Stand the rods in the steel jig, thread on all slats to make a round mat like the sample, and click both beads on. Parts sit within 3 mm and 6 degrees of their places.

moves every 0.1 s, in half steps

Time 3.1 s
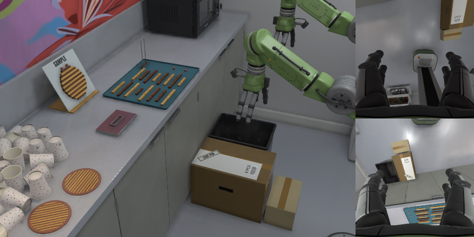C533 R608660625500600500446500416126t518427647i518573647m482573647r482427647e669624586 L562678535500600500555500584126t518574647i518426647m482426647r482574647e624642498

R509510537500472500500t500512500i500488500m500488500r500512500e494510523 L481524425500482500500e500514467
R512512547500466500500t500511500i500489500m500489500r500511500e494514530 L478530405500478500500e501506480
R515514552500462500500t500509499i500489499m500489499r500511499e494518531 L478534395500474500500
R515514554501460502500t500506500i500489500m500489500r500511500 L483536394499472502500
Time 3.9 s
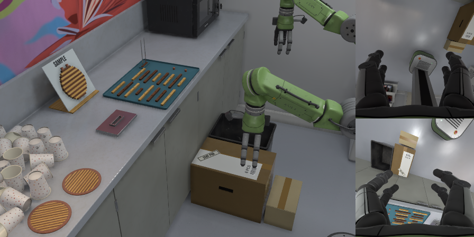C533 R613667646500600499496499400082t518447647i518545646m482545646r482455646e669627597 L556692495500600500522499598126t518574647i518426647m482426647r482574647e628653481

R523516554502460501500t500509500i500488487m500488487r500512487 L510534399498474499500
R525516554502460501500t500509498i500488486m500488486r500512486 L514534400498474499500
R525514552502460501500t500509494i500489490m500489490r500511490 L519534404498474499500
R525516552502462501500t500509491i500489495m500489495r500511495 L525536405500474500500
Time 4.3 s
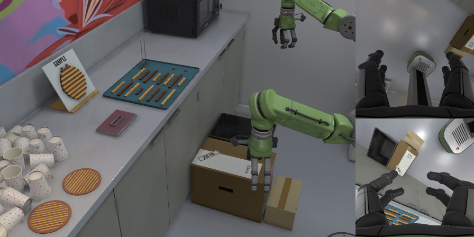C533 R617670657500600500525500403055t518459643i518530631m482530631r482470631e670627603 L559700475500600501503499600126t518574647i518426647m482426647r482574647e632658475

R527516553501462502500t500510488i500490499m500490499r500510499 L529536406498474499500
R529516553499460502500t500511489i500488499m500488499r500512499 L532536409498472499500
R531514554500460500500t500509493i500495500m500495500r500505500 L538536413498474499500
R532514552502460501500t500508497i500495500m500495500r500505500 L541534416500474500500
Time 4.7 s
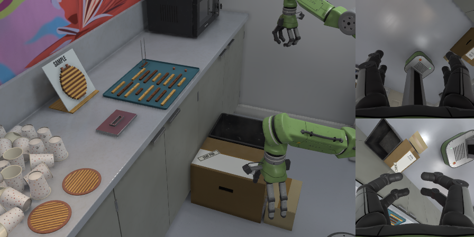C533 R623674669500600499552499414032t518471631i518520631m482520631r482480631e672625610 L565707456500600501484499599126t518574647i518426647m482426647r482574647e638663470

R534516552502462501500t500507499i500497500m500497500 L544534419498474499500
R536516551502462501500t500507500 L548534422498474499500
R536514551502460501500t500505500 L551536425498474499500
R535514549502462501500t500505500r500501500 L552534429498474499500
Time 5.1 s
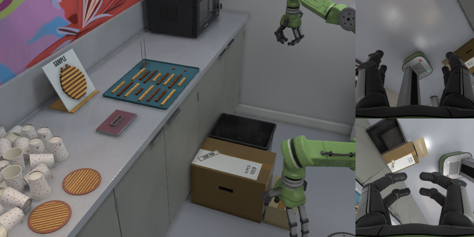C533 R630677680500600500574499432022t518479631i518517631m482517631r482482631e674624616 L575715440500600501466500594126t518574647i518426647m482426647r482574647e644668468

R530512541502468501500t500501500i500499500m500499500 L544530443498478499500
R523508529502478501500t500503498i500495497m500495497r500506497 L534520459498484499500
R515504514500488500500t500502500i500501500m500501500r500501500 L520512478500492500500
Ri500501500m500501500r500499500e500544508 Le501514498
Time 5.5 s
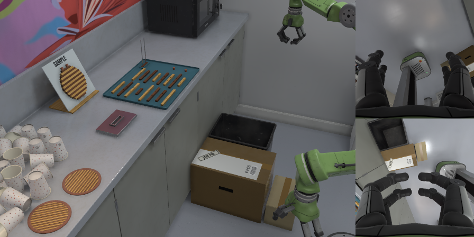C533 R634679685500600499582499443017t518482630i518515629m482515629r482485630e676622620 L581718433500600500457500590126t518574647i518426647m482426647r482574647e648671467

hold
Rt500501500i500501501m500501501
hold
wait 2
R503498497 L502498499
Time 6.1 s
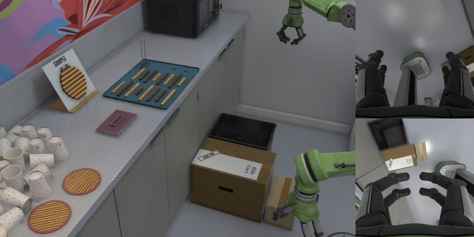C533 R634679685500600500582499443018t518483631i518517631m482517631r482483630e676622620 L581718433500600500457500590126t518574647i518426647m482426647r482574647e648672467

R503496495
Re499548502
R503498497
Re499548504
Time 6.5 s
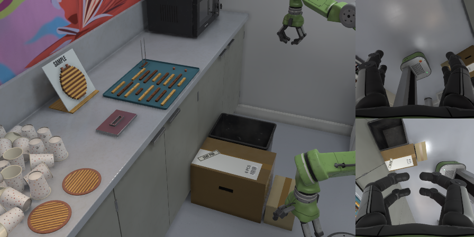C533 R634679685500600500582499443018t518483631i518517631m482517631r482483630e676622620 L581718433500600500457500590126t518574647i518426647m482426647r482574647e648672467

Re499548504
L502498499
hold
B501500500
B504500501
B508500501
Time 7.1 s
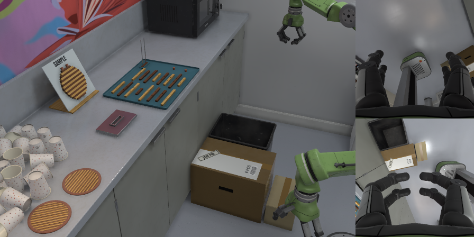C533 R633679685500600500582500443018t518483631i518517631m482517631r482483630e675622621 L581718433500600500457500590126t518574647i518426647m482426647r482574647e647672467

B513501502
B518501503
B523501504
B528501505
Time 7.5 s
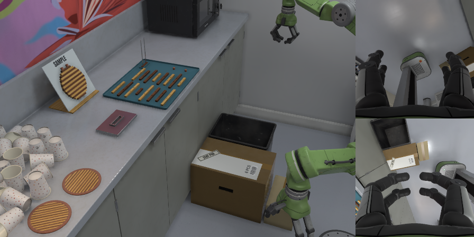C533 R625679689500600500583500444018t518483631i518517631m482517631r482483630e668622624 L574718436500600500456500590126t518574647i518426647m482426647r482574647e642672471

B532501505
B535501506
B539502506
B542502507
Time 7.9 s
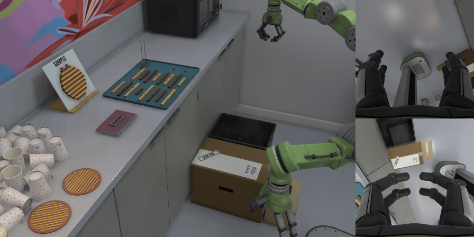C533 R609679695500600500584500445018t518483631i518517631m482517631r482483630e654622631 L563718442500600500455500589126t518574647i518426647m482426647r482574647e630672477

B546502507
B549502508
B552502509
B554502509
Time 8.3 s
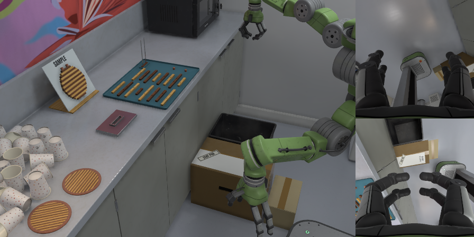C533 R587679704500600500585499447018t518483631i518517631m482517631r482483630e635622640 L547718450500600500452500588126t518574647i518426647m482426647r482574647e614672486

B556502509
B558503509
B559503510
B561503510
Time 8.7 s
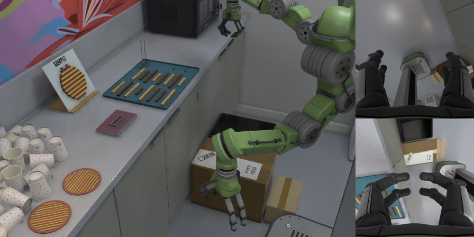C533 R561679713500600500586499450018t518483631i518517631m482517631r482483630e611622651 L528718458500600500450500587126t518574647i518426647m482426647r482574647e594672496

B562503511
B562503510
B561502510
B561502510
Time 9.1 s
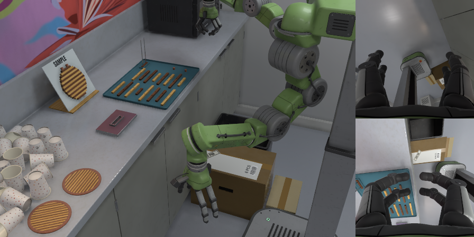C533 R533679722501600500588499452018t518483631i518517631m482517631r482483630e585622661 L507718466500600500448500585126t518574647i518426647m482426647r482574647e573672506

B561503511
B560503510
B558503509
B556502509
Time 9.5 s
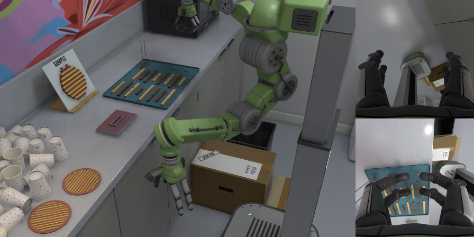C533 R506679730501600500589499455018t518483631i518517631m482517631r482483630e560622671 L488718474500600500445500584126t518574647i518426647m482426647r482574647e552672516

B554502509
B552502509
B549503508
B546502508
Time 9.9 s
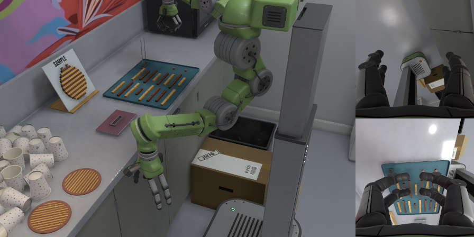C533 R483679737501600500590499457018t518483631i518517631m482517631r482483630e537622679 L471718480500600500443500582126t518574647i518426647m482426647r482574647e533672523

B542502507
B539501506
B535502506
B531501505
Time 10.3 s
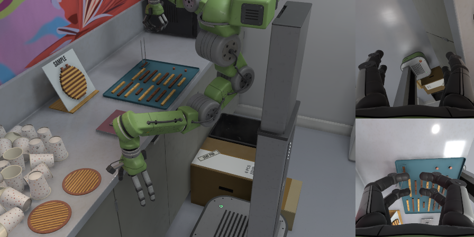C533 R465679741501600500591499459017t518483631i518517631m482517631r482483630e520622684 L458718484500600500442500581126t518574647i518426647m482426647r482574647e519672529

B527501505
B523501503
B518501503
B513500502
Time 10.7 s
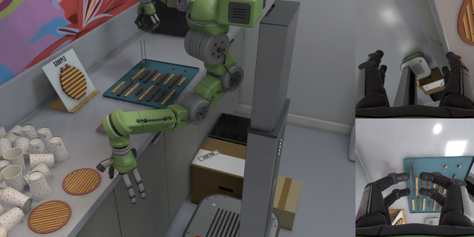C533 R455679743501600500591499459017t518483631i518517631m482517631r482483630e510622687 L450718486500600500441500581126t518574647i518426647m482426647r482574647e510672532

B509500502
hold
hold
hold
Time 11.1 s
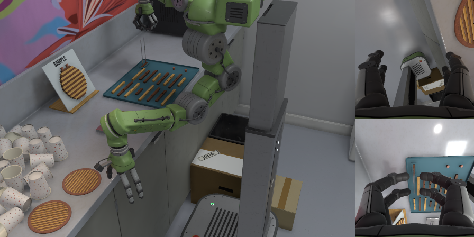C533 R454679743501600500591499460017t518483631i518517631m482517631r482483630e507622688 L449718486500600500441500580126t518574647i518426647m482426647r482574647e509672532

hold
hold
hold
R487510478
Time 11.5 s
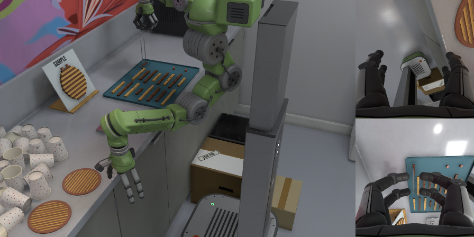C533 R454679743500600500591499460017t518483631i518517631m482517631r482483630e507622688 L449718486500600500441500580126t518574647i518426647m482426647r482574647e509672532

R478522459
R474540450502500501500
R478552457
R489564472
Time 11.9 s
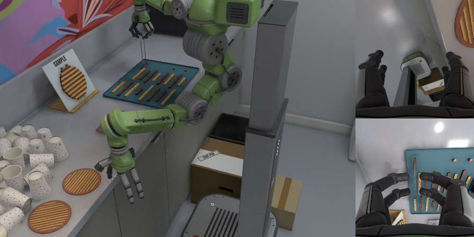C533 R448688734500600501591500460017t518483631i518517631m482517631r482483630e505629683 L449718486500600500441500580126t518574647i518426647m482426647r482574647e508672532

R497566489
R502564499
R502554501
R502530501
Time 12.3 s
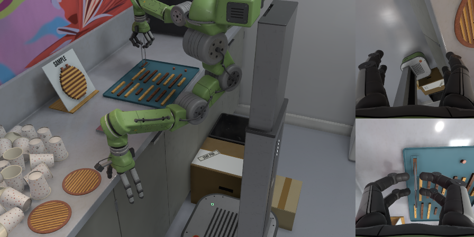C533 R448701734501600500591500460017t518483631i518517631m482517631r482483630e505637682 L449718486500600500441500580126t518574647i518426647m482426647r482574647e508672532

hold
hold
hold
R505498497
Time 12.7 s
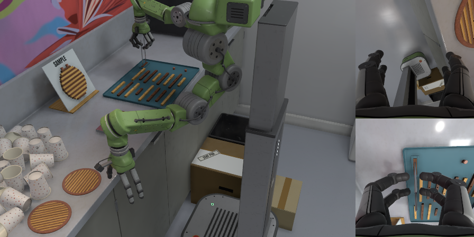C533 R448701734500600500591500460017t518483631i518517631m482517631r482483630e505638682 L449718486500600500441500580126t518574647i518426647m482426647r482574647e508672532

Rt500503500i500497500m500497500r500503500
R504498499t500505500i500495500m500495500r500505500e499506502
Rt500505500i500495500m500495500e498504501
Rt500504500i500495500m500495500r500505500
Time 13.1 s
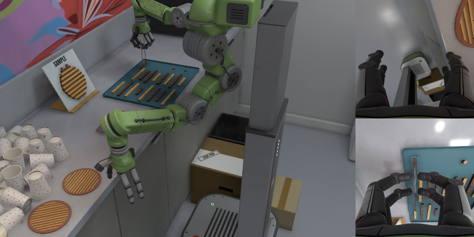C533 R448701734500600500591500460008t518488631i518513631m482513631r482487630e506640682 L449718486500600500441500580126t518574647i518426647m482426647r482574647e508672532

Rt500503500i500495500m500495500r500505500
Rt500503500i500495500m500495500r500505500
Rt500503500i500495500m500495500r500505500
Rt500504500i500495500m500495500r500505500
Rt500500499i500498498m500497498r500502498
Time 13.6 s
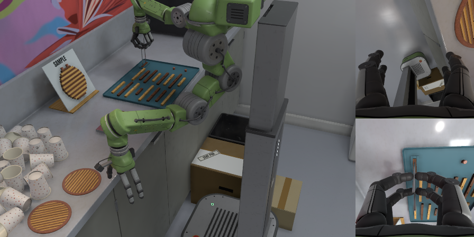C533 R448701734500600500591500460001t518491631i518508632m482508632r482491631e506639682 L449718486500600500441500580126t518574647i518426647m482426647r482574647e508672532

Rt500502497i500495496m500495496r500505496
Rt500504496i500492494m500492494r500508494
hold
hold
Ri500494497
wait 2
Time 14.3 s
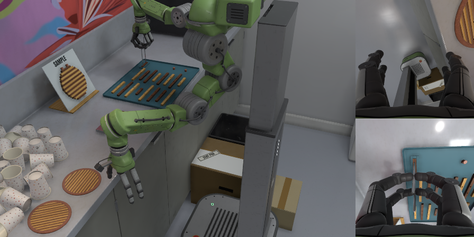C533 R448701734500600500591500460000t518491630i518507630m482507630r482492630e506639682 L449718486500600500441500580126t518574647i518426647m482426647r482574647e508672532

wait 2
R502496499
R502484499e498502501 Le498498499
R502468499e498500501 Le498496499
R502448492e497486497
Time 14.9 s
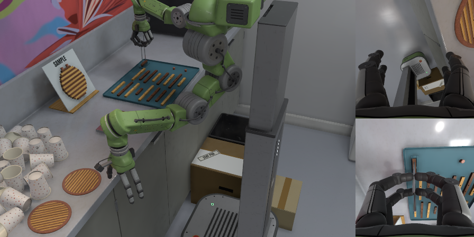C533 R448697734500600501591500460000t518491630i518507630m482507630r482492630e506640682 L449718486500600500441500580126t518574647i518426647m482426647r482574647e508672532

R502440478e501474490 Le500498500
R498456444499500504500e509494465 Le498502499
R496482408500500506500
R494496389500500506500
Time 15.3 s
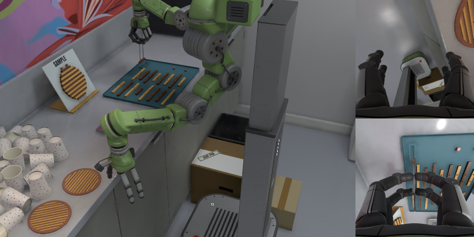C533 R447690721497600501591503460000t518491630i518507630m482507630r482492630e508640675 L449718486500600500441500580126t518574647i518426647m482426647r482574647e509672532

R493498384500500506500
R493500386500500508500
R495502387498500508500
R494502389498500506500
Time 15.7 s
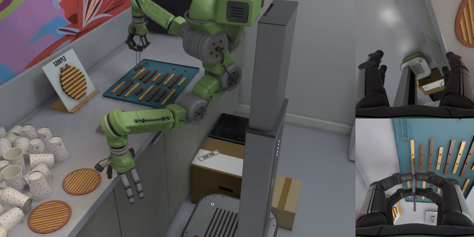C533 R445689698491600502591509460000t518491630i518507630m482507630r482492630e514649661 L449718486500600500441500580126t518574647i518426647m482426647r482574647e508672532

R494502389498500506500
R493500386500500508500
R495500387500500508500
R494500389498498508500
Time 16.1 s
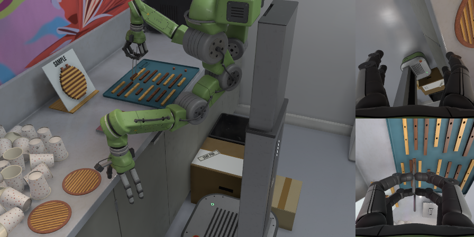C533 R443690674486599503590514460000t518491630i518507630m482507630r482492630e519655649 L449718486500600500441500580126t518574647i518426647m482426647r482574647e508672532

R494500389498498506500
R494500389498500506500
R494500389500500508500
R494500391500500508500
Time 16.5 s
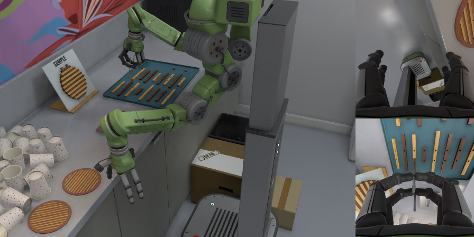C533 R441690651480598503590519460000t518491630i518507630m482507630r482492630e523659639 L449718486500600500441500580126t518574647i518426647m482426647r482574647e508672532

R494500391500500508500
R494500391498500508500e508510463 Le500502500
R494500391498500508500
R494500389498500508500
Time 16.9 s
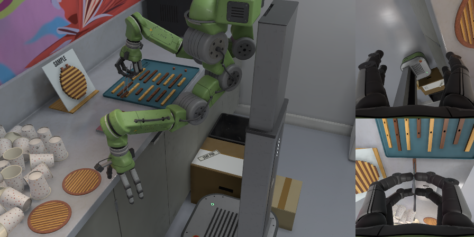C533 R439690628475597503588524460000t518491630i518507630m482507630r482492630e524662631 L449718486500600500441500580126t518574647i518426647m482426647r482574647e508672532

R494500389500500508500
R494500391500500508500
R494498391500500508500
R496500391500498508500
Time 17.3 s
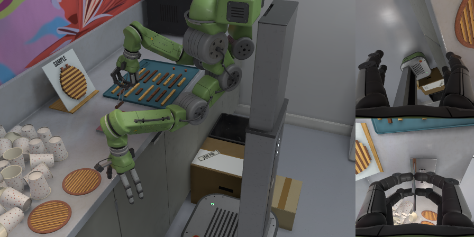C533 R437690605470595504587529460000t518491630i518507630m482507630r482492630e523664623 L449718486500600500441500580126t518574647i518426647m482426647r482574647e508672532

R496502398499498510500
R497516425
R499528458
R502524484
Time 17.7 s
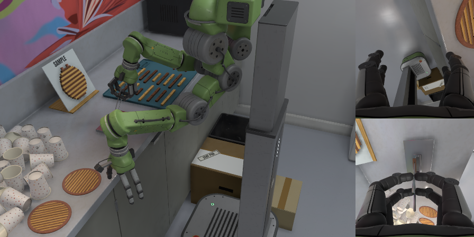C533 R436694591467594504586532460000t518491630i518507630m482507630r482492630e522666616 L449718486500600500441500580126t518574647i518426647m482426647r482574647e508672532

hold
hold
hold
hold
hold
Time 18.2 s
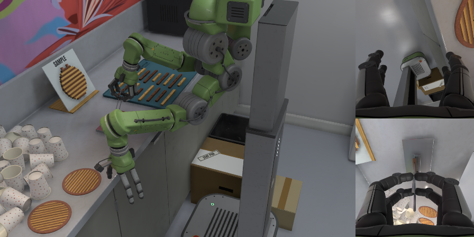C533 R436695591467594504586532461000t518491630i518507630m482507630r482492630e522667616 L449718486500600500441500580126t518574647i518426647m482426647r482574647e508672532

R501498502
hold
hold
R503498503
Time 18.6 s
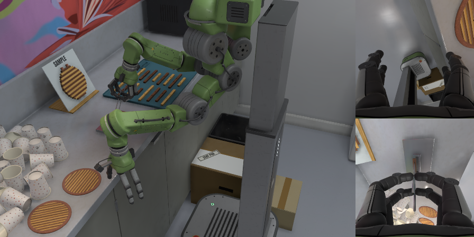C533 R436695592467594504586532461000t518491630i518507630m482507630r482492630e522667616 L449718486500600500441500580126t518574647i518426647m482426647r482574647e508672532

hold
hold
R504504501500504500500
R504508501498506501500
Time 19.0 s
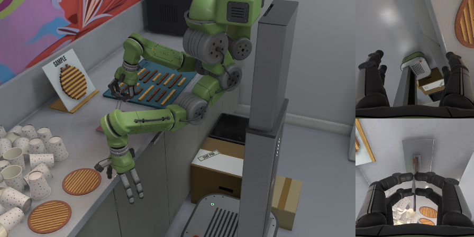C533 R436695592467594504585532459000t518491630i518507630m482507630r482492630e522667616 L449718486500600500441500580126t518574647i518426647m482426647r482574647e508672532

R504510499
R506508500498504501500
R508504500
R510502501
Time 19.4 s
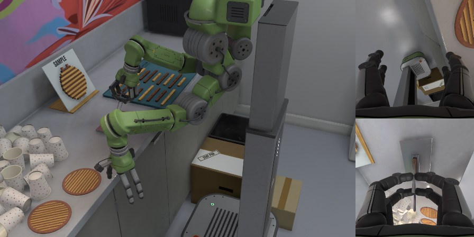C533 R437697592466594504584532457000t518491630i518507630m482507630r482492630e523669617 L449718486500600500441500580126t518574647i518426647m482426647r482574647e508672532

R508500502501500498500
R505500503499500496500
R501498504497500495500
R498498506498498493500
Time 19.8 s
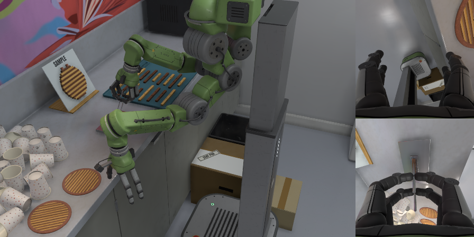C533 R437697592469595503585529456000t518491630i518507630m482507630r482492630e523668617 L449718486500600500441500580126t518574647i518426647m482426647r482574647e508672532

R497496505498498493500t500501499i500496498m500495497r500505497
R495496505496500493500
R497498505496500493500
R497496505498500493500t500502499i500497498
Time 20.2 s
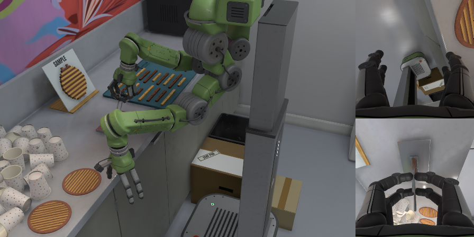C533 R436697593474597500587524456000t518490630i518507630m482507630r482492630e520666617 L449718486500600500441500580126t518574647i518426647m482426647r482574647e508672532

R497496505498498493500
R495498505498498493500
R495498505498500493500
R495498503498500491500
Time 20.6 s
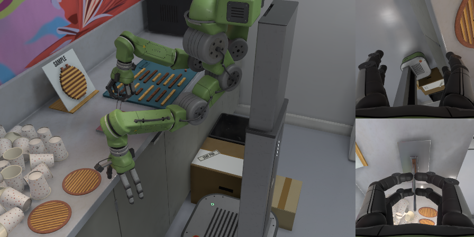C533 R434697593479598499588518457001t518490630i518507630m482507630r482492630e516663617 L449718486500600500441500580126t518574647i518426647m482426647r482574647e508672532

R495498503498500491500
R495498503498500493500
R495498503500500494500
R495498503500498494500
